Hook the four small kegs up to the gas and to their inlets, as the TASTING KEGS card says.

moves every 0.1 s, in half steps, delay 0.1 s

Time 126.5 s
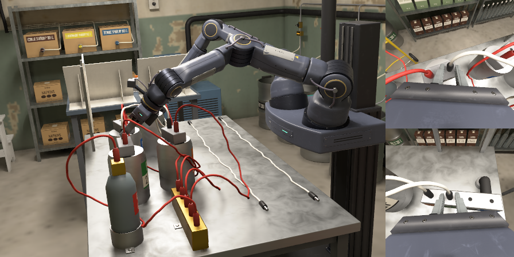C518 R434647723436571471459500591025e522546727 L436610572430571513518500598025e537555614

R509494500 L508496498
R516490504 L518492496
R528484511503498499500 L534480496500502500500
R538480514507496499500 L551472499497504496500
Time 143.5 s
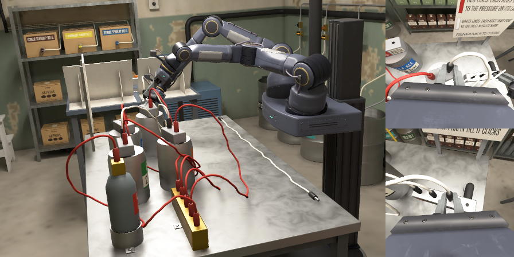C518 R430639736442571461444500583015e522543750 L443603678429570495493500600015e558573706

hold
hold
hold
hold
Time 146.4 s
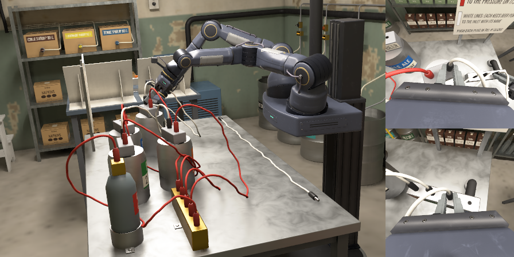C518 R431646736441570460444500583015e520549753 L443610678428570495493500600015e559573707

R503516499 L501516498e496490495
R503506499502500497500 L501506498500500496500e502478497
R503500499 L501500498e500482496
R503496499503500499500 L501496498501500498500e499490497
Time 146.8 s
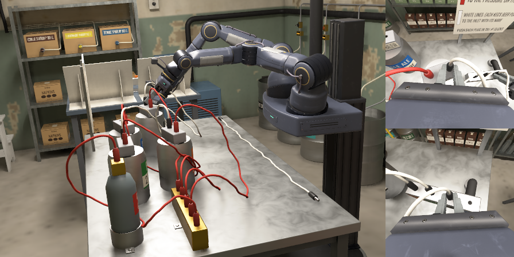C518 R431647736441570460444500583015e519549753 L443611678429570495493500600015e559571707

R504494497 L502494497e498498499
hold
R503494499500500500500
hold
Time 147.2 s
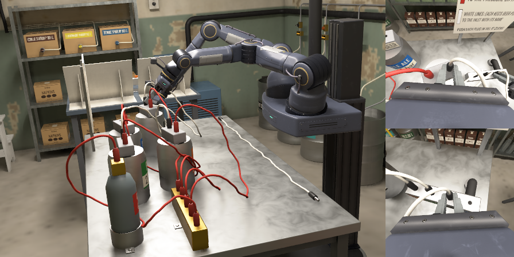C518 R431647736442571461444500583015e520548753 L443611678430571495493500600015e559570706

hold
R503496499500500500514 L503496499500500500514
R503496499500500500510 L503496499499500502510
hold
hold
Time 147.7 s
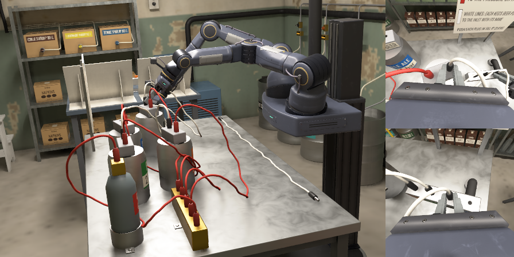C518 R431647736442571460444501583015e520548752 L443610678429570495493500600022e559570707

hold
L502502497
Le497480494
R504500497 Le497458489
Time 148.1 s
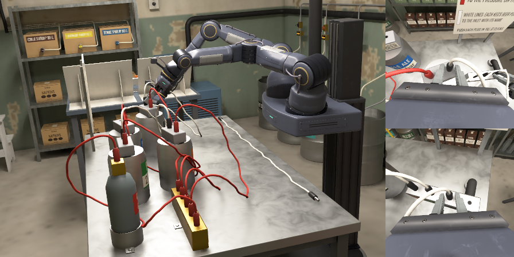C518 R431646736442571460444501583025e520548752 L443610678429570495493500600025e559570707

Le499446486
Le500448484
R506496501 L508496498
R513492505 L516492500e508478498
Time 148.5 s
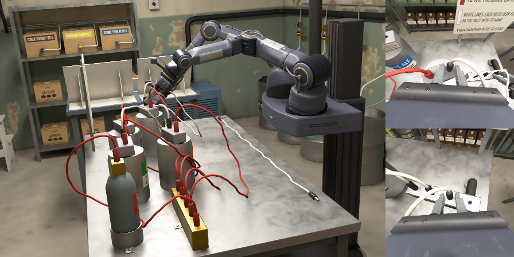C518 R431646736442571460444501583025e520548752 L443610678429570495493500600025e559560704

R524484514502498501500 L535486503499500497500e521480507
R536478522504498500500 L553476507498502495500e537476516
R542470528511494497500 L574466512494506490500
R543464529516490495500 L588458515490512485500
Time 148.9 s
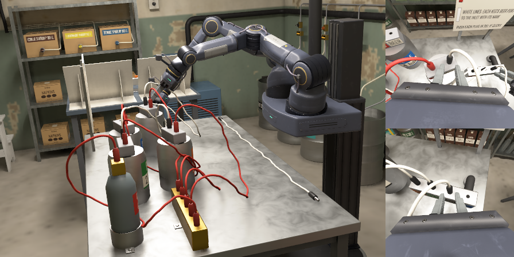C518 R436643740442572461443499582025e522544755 L451607679431572495494501600025e564555706

R543460526520488493500 L594458512487514481500
R539460524521488491500 L596460505486516481500
R540460523524486490500 L592472487485516478500
R541464521524486490500e523464460 L587488464485516478500
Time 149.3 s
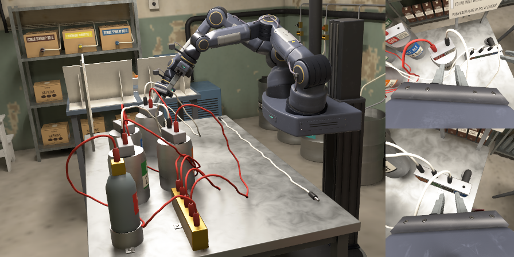C518 R444635745450580467436491576025e528534752 L470598681440580495506511599025e578546709

R545472518524486490500e522468462 L583502439483516477500
R552482513524484490500e521470466 L583514422483516477500
R559494510525484491500e522472469 L580520414486516476500
R563502506525486493500e521476471 L577520412485516478500
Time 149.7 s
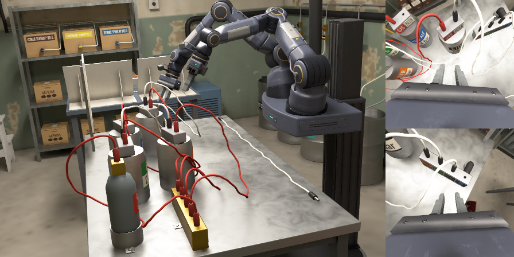C518 R454630749458588476427483566025e533526744 L487600668452587491520520596025e585539707

R566506505523486492500 L578520411485516478500
R566506505524486490500 L579520412485516478500
R566508505524486490500 L578520413485516478500
R566506505524486490500 L577520412485516478500
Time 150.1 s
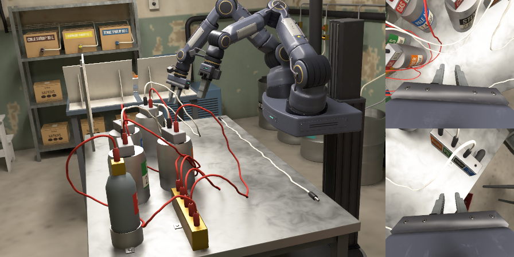C518 R468632751466593488419477555025e538521739 L503604650465593487535526590025e586532702

R566506505524486490500 L576518414485516478500
R564506504524486490500 L576520414485516478500
R566506505523486492500 L577522412485516478500
R566506505525486493500e519492449 L577526412484516480500
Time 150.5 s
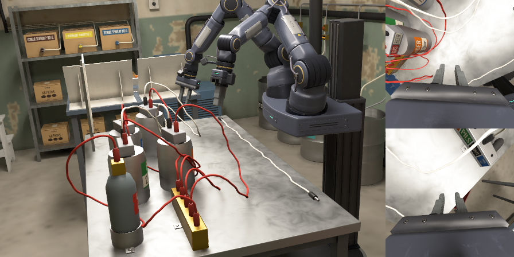C518 R481634752473596501413475542025e542517732 L518609632478596480550528582025e583527697

R565506507525486491500 L577530417484516480500
R566506505524486490500 L577534417483516477500
R565504507524486490500 L577536417483516477500
R563504506524486490500 L574534418484516480500
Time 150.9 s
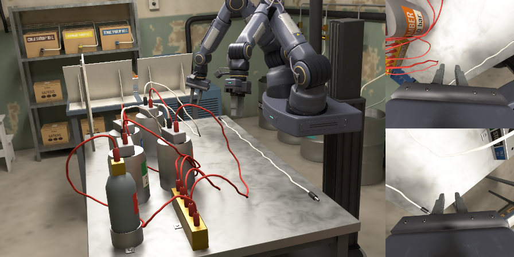C518 R495635753477596515408474528025e547515722 L534615614490595471564528572025e577524691

R565504507524484490500 L577536415484516480500
R565504507523486492500 L574534418484516480500
R567506508525486491500 L576534419485516478500e447486427
R565504507525486491500 L576534419485516478500e448482409
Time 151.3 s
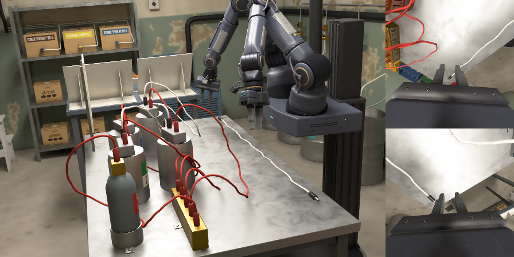C518 R508636754481594529404477514025e551515711 L549623597500592461576525560025e567521681

R563502506524486490500 L574534418484516480500
R563504506523486492500 L574532418484516480500
R562508507524486490500 L574532418484516480500
R555510508524486490500 L574534418484516480500
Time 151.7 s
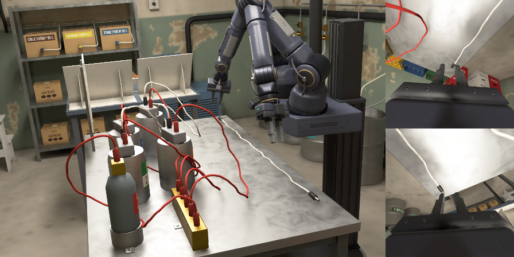C518 R521637755483589543402481500025e556519697 L564630579509587451586518548025e557517659

R542518512524486490500 L566538423484516480500
R528530516523486492500 L559540432484516480500
R514540517523486492500 L542546446486514481500
R503546520523486492500 L530556459486512483500
